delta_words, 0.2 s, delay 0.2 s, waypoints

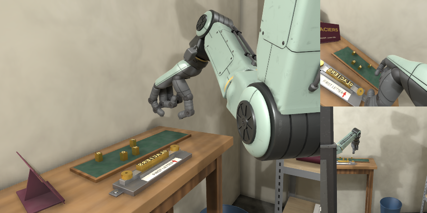R 23 166 686, -1 100 1, -79 -2 61, 30, tips 22 22 132, 21 90 133, 8 52 89, -13 49 80. Base. Camera 285, -1 19 98, 100 6 0

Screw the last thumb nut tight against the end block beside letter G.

R right 2 up 21 away 8 tipaway 0 open 14t498490515i498510516m500500500r500500500 B500500499
